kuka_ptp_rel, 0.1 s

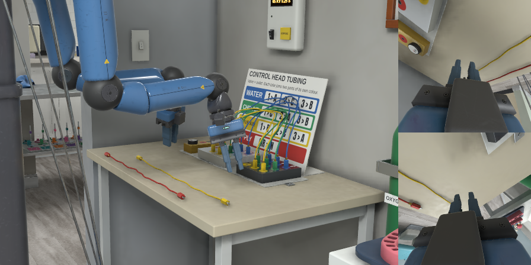R joints 0 -4 99 -17 -89 -64, 439 -279 78, 11 -29 -95, 88 -41 23, 20. L joints -28 3 91 -18 -97 -38, 438 106 78, 11 30 -95, -88 -41 -23, 20. Torso joints 777. Base. Camera -380 -1514 466, 49 85 -20, 87 -50 1

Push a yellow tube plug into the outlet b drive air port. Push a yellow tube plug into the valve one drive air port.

R: PTP_REL {A1 -1.30, A2 -0.34, A3 -0.56, A4 -2.73, A5 -0.90, A6 -1.04}
L: PTP_REL {A1 -0.93, A2 0.01, A3 -0.77, A4 -1.84, A5 -1.74, A6 -1.83}
